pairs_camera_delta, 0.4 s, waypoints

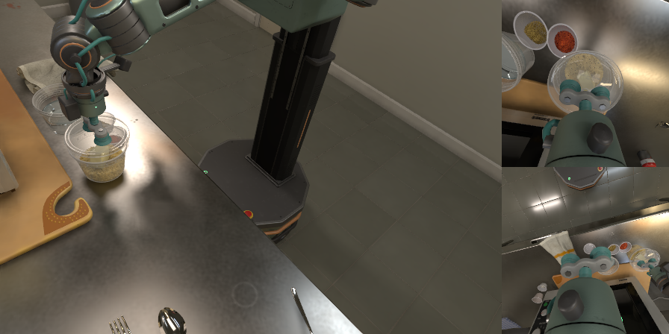R -268 -436 767, -15 68 72, 67 61 -43, 40. L -306 -67 692, -15 68 72, 67 61 -43, 0. Camera 605, 15 -68 -72

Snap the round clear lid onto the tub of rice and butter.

R: position x=+0 y=+0 z=+0 | L: position x=-4 y=+2 z=+5 rotation rx=+0.0 ry=-0.1 rz=+0.2
